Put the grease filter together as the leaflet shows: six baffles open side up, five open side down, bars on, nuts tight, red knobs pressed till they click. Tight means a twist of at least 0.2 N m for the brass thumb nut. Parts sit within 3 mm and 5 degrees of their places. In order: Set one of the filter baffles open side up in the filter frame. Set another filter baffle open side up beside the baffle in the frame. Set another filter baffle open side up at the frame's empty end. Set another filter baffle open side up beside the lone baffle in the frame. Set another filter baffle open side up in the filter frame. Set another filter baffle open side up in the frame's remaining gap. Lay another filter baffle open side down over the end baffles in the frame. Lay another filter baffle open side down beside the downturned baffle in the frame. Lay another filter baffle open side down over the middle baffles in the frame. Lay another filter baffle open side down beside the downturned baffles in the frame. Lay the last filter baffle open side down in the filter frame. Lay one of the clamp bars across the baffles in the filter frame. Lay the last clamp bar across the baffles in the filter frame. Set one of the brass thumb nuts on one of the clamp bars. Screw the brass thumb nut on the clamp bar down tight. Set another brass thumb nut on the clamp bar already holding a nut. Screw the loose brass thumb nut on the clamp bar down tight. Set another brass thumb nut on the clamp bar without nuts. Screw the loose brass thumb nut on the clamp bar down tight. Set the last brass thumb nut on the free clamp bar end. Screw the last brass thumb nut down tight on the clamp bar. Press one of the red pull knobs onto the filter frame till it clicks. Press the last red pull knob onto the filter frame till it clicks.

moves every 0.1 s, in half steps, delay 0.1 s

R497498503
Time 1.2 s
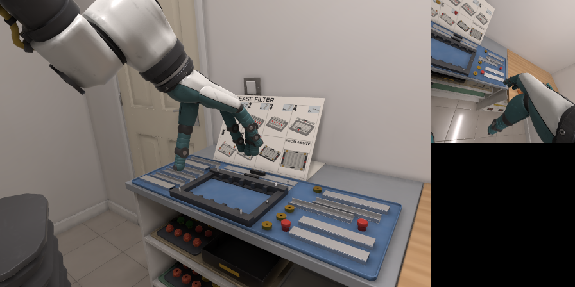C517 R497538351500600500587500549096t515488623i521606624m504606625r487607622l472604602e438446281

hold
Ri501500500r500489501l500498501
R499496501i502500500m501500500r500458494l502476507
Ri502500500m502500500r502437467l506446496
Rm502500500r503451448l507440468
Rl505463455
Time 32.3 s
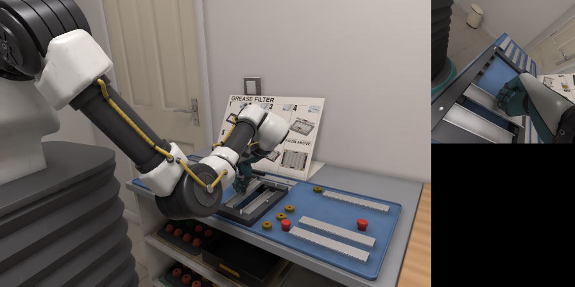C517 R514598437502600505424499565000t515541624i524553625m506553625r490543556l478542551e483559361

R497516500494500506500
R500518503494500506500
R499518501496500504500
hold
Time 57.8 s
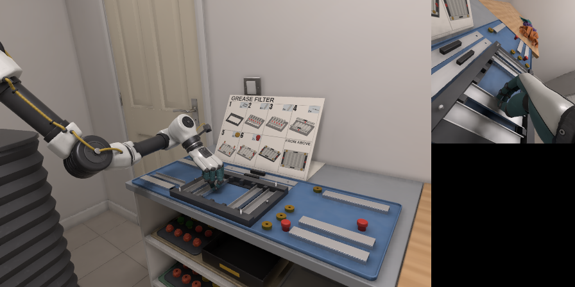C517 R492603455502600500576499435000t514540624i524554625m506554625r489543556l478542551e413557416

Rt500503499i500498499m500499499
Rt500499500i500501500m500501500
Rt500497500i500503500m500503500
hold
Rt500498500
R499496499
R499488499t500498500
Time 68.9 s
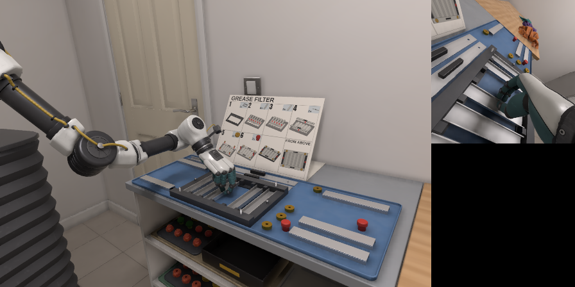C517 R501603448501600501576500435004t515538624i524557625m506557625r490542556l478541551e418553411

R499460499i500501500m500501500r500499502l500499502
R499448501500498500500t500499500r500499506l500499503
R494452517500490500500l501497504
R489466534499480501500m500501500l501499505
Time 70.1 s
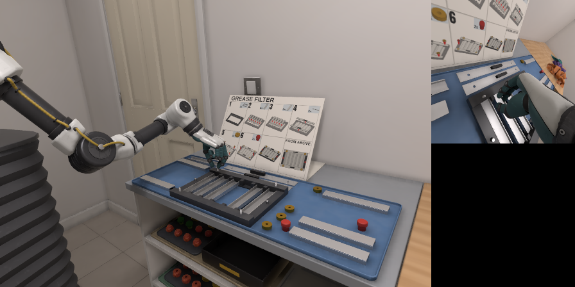C517 R493591482500600500600500499007t515535625i524557625m506558625r490541566l478539559e413555423

R474496588500448500500
R476496586500448500500
R476498586500448500500
R476498586501448499500
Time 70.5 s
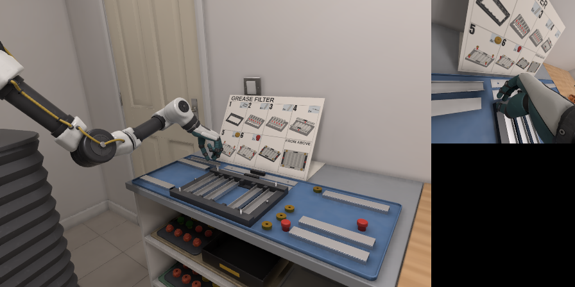C517 R489592498500600500595500532007t515535625i524557625m506558625r490541566l478539559e410554433

R477500582501450499500r500499500
R476506578501452501500
R480512565501460501500
R483516554501466499500
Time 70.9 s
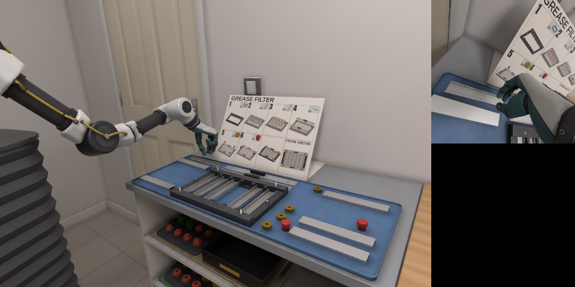C517 R484594517500600500575500566007t515535625i524557625m506558625r490540566l478539559e410549444

R487512541501474499500
R489506528500482500500
R494500514
R497498503501498499500
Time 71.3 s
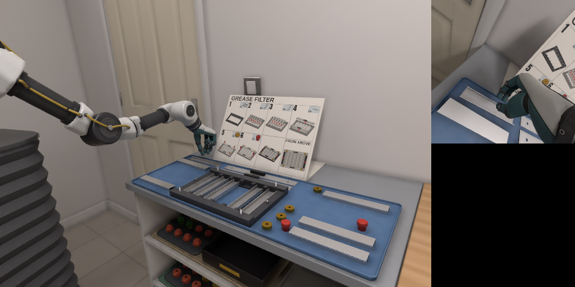C517 R482596524500600500565501576007t515535625i524557625m506558625r490540566l478539559e410545449

hold
hold
hold
R496496499
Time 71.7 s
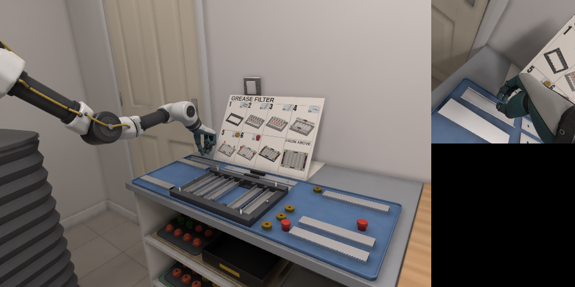C517 R482596524500600500565500576007t515535625i524557625m506558625r490540566l478539559e410546449

hold
hold
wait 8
R499512499
R499528499499500501500
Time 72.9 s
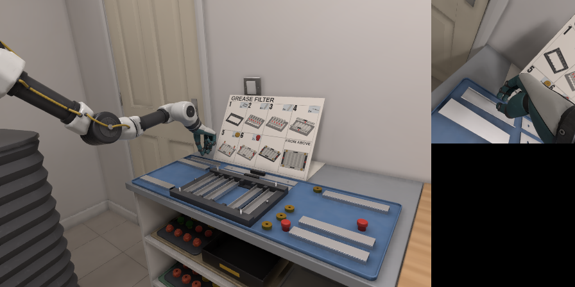C517 R482597524500600500565500576007t515535625i524557625m506558625r490540566l478539559e410546449

R496530499
R496522499
R496516499
R497506500
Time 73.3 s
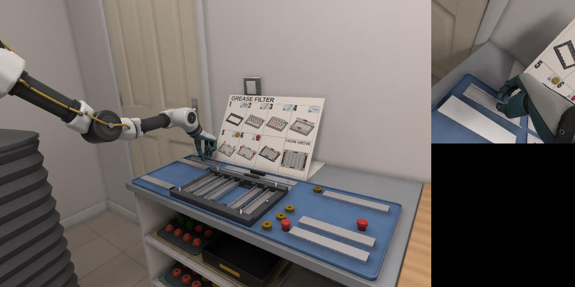C517 R482604524499600500565501576007t515535625i524557625m506558625r490540566l478539559e410545450

R497500500
hold
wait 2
Rt500506500i499496501m500496501
hold
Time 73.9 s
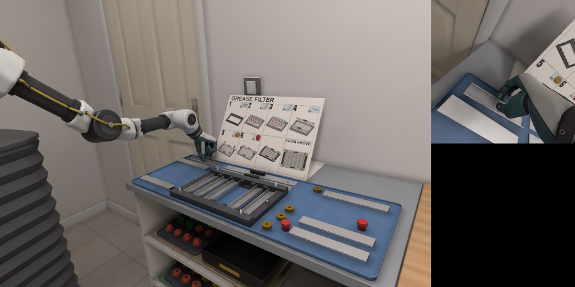C517 R482604524500600500565501576007t515536625i524557625m506558625r490540566l478539559e410545451

Rt500507500i500495500m500495500
Rt500504499i500497499m500498499
Rt501509497i499495498m500496498r500501499l501500499
Rt502514494i498493497m499494496r500500497l501500497
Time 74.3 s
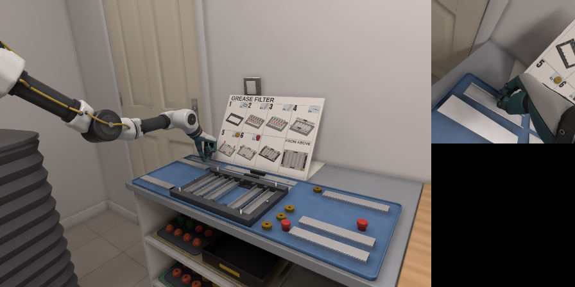C517 R482604524500600500565501576000t515541625i524554626m507554626r490540565l479539559e410544451

R497490497t502515494i498492497m499493496
R497482497t502515494r500500497l501500497
R499468499r500500497
R497452500r500500497l500500498
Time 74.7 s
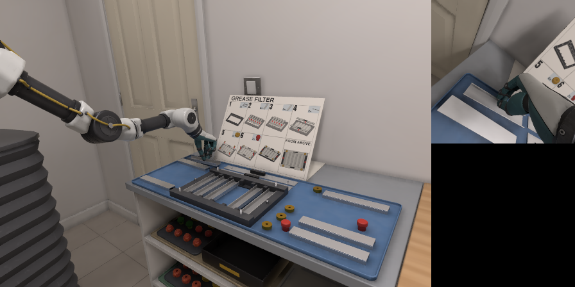C517 R482601524500600500565501576000t515541624i524554626m506554625r490540562l479539555e410545450

R500444492500504500500r500500497l500500498
R506452475500512500500
R513466453500522500500i498492497r500501497l500501498
R520478435499534499500
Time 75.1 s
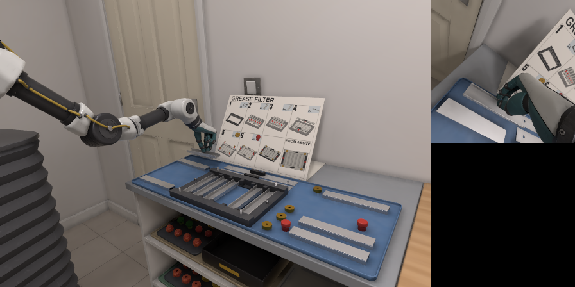C517 R484592517500600500573500568000t515541624i524553626m506554625r491540558l479540553e411548445

R523486424497540500500
R526490415497544500500r499501499l500501499
R526494415497546500500
R526496415497546500500
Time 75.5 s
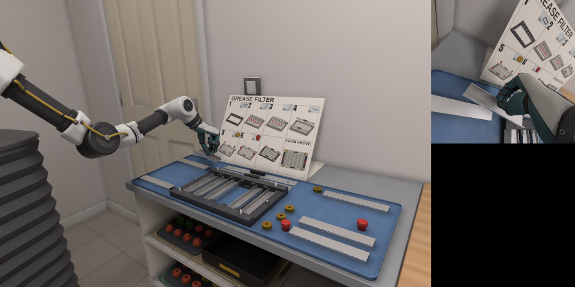C517 R490591502500600499590501544000t515541624i524553626m506554625r490541557l478541552e412552434

R527496417497546500500r500502499l500501499
R527496414497546500500
R527496414497546500500
R527496414497546500500
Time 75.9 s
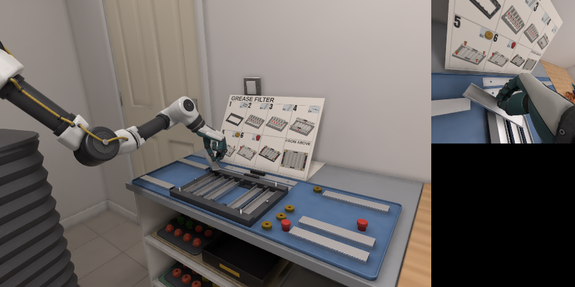C517 R496591484499600497599502512000t515541624i524553626m506554625r490543556l478542551e415553425

R527496414497548500500
R527496414497548500500
R527496414497546500500
R526496412497546500500
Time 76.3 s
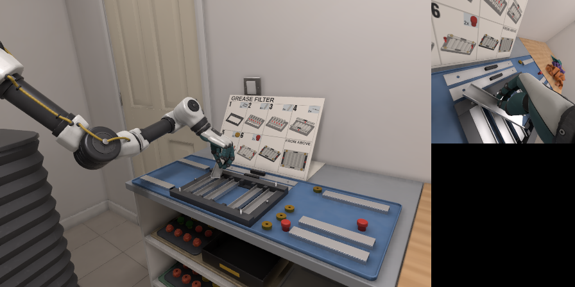C517 R502591465498600497597502477000t515541624i524553626m506554625r490543556l478542551e420551417

R526496415496544499500
R524498422497542500500
R521502428497540500500
R517502438497534500500
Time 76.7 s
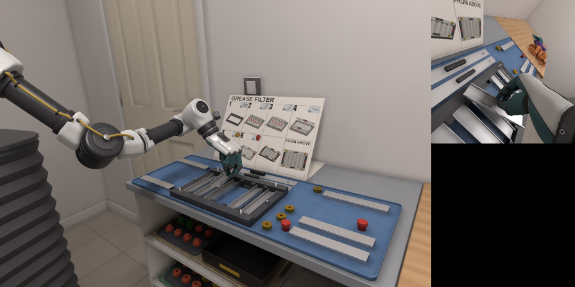C517 R508592449497600496585501448000t515541624i524553626m506554625r490543556l478542551e424548412

R513502451497526500500
R510502465497518500500
R506504477499512499500
R500510492t501515495i498491497m500494498
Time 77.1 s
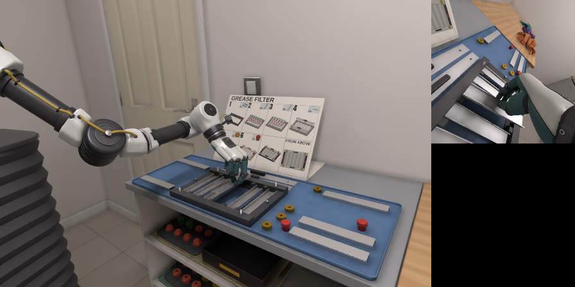C517 R510593440496600496577500436000t515541624i524553626m506554625r490543556l478542551e426546411

R497510497
hold
R497498500
hold
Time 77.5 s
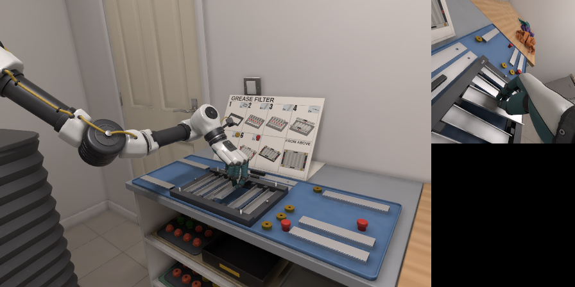C517 R510595440496600495576500435000t514541625i524552626m507554626r490543556l478542551e425547412

hold
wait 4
R496494501497510500500
R494496503497520500500
R496504504497516500500t503515494i498493497
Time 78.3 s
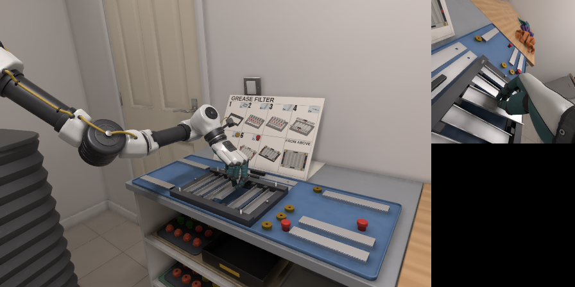C517 R510595440496600495573499432000t514541625i524552626m507554626r490543556l478542551e425546415

R497514500
R500514500
R499508501
R497508500504500496500
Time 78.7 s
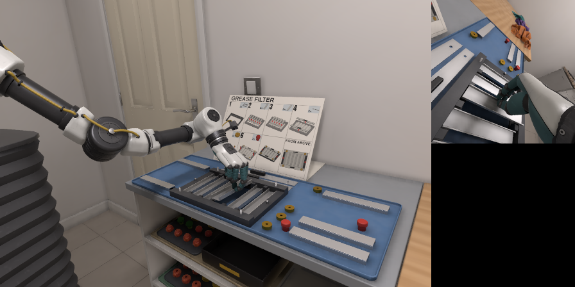C517 R510598441495600494570499428000t515541624i524553626m507554626r490543556l478542551e425546419

R496514499507500493500
R496518499506500494500
R494516497504500496500
R496510499
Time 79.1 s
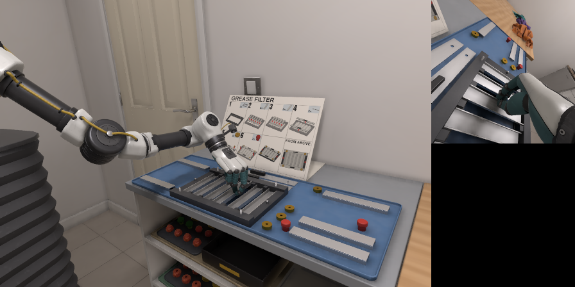C517 R510602441499600497570499428000t515541624i524553626m507555626r490543556l478542551e424548416

hold
hold
Rt502511496i498494498m499495498
Rt501504499i499498499m500498499
Rt500499500i500501500m500501500
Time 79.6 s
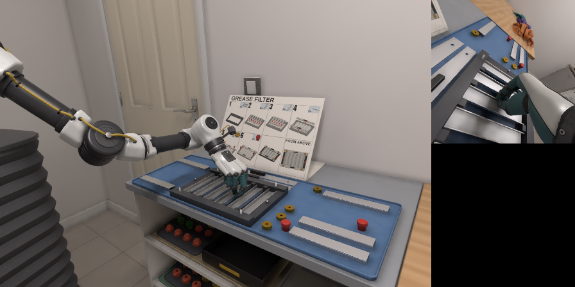C517 R510603440500600498570499428000t515540625i524554626m507554626r490543556l478542551e423548416

Rt500497500i500503500m500504500
Rt500495500i500505500m500506500
Rt500494500i500505500m500507500r500498504l500498504
Rt501494500r500499503l500499503
Rm500506502r500498506l501498505
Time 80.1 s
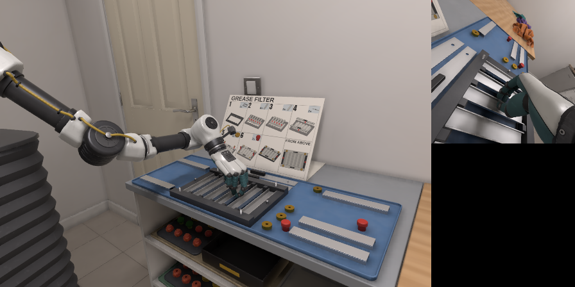C517 R510603441500600498570499428008t515535625i523558625m506557624r490542559l478541553e423548416

R497498497t500499500m500506502r500500504l500500503
Rt500501500m500506502r500500504l500500503
R496496499m500506502r500500502l500500502
R496490499m500506503r500500502
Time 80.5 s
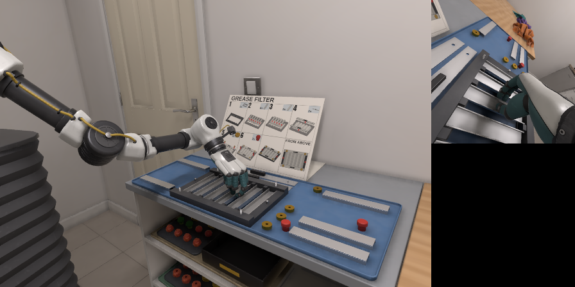C517 R510603441500600498570499428010t515534624i524559626m506559624r490541564l478540557e423548416

R497480497t500501500m500506503r500500502l500500501
R499468499l501500501
R499462499m500499500r500499501
R497472500m500495499r500499501
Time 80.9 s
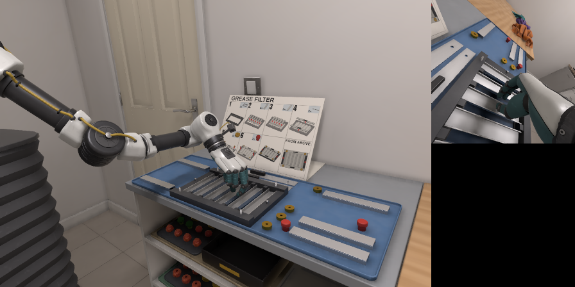C517 R510598441500600498570499428012t515535624i524559626m506564627r490541566l479540559e424547414

Rl500499501
Rm500497499
hold
hold
hold
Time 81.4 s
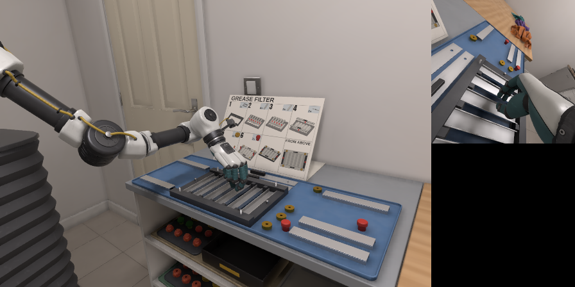C517 R510597441500600498570499428009t515535624i524559626m506559626r490540566l479539559e424547414

R482480507500490500500t500488500i500511500m500511500
R465468515500478500500t500487500i500513500m500513500
R446470525500466500500
R431480532501454501500
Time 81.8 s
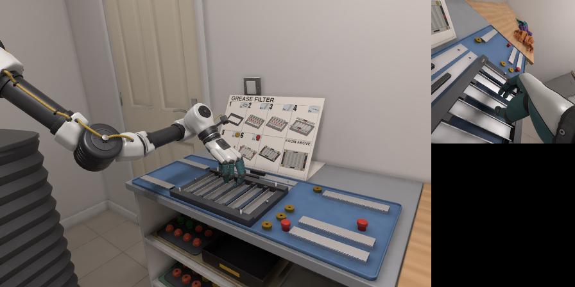C517 R504592444500600498579499439033t515523625i524571626m506571626r490540566l479539559e422550406

R421488537501448501500
R418494539501446501500
R416498541501446501500
R415498542501444501500
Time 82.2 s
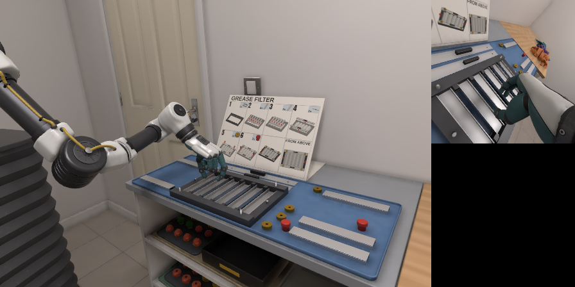C517 R487591452500600499596499473035t515522624i524572626m506572626r490540566l479539559e416553393

R415498542501442501500
R418498542501444501500
R418498542501444501500
R416498544501444501500
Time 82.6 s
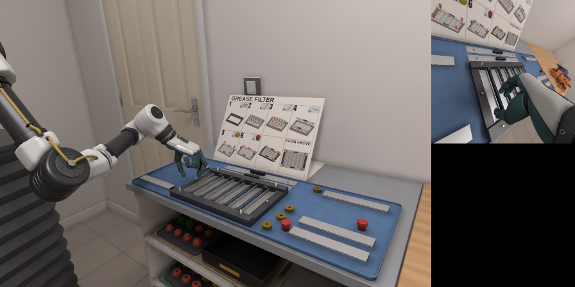C517 R470591461500600499599500515035t515522624i524572626m506572626r490540566l479539559e408557386

R416498544501444501500
R418498542501444501500
R421504539501448501500
R426510539501452501500
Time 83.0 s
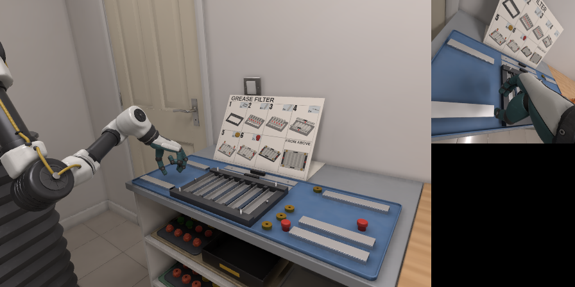C517 R452591469500600500585500552035t515522624i524572626m506572626r490540566l479539559e398562385

R435516534501456501500
R446516528500464500500
R460514520500474500500
R473508516501482501500
